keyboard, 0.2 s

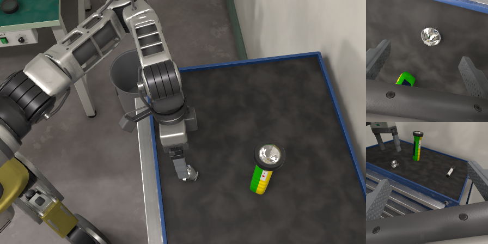R -273 747 44, 83 9 54, 53 -36 -76, 110. L -21 875 411, 14 97 -21, -7 23 97, 99. Camera 1941, -2 88 48, 100 2 0

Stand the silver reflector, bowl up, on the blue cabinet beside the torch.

L> f7 i2 e3 l1
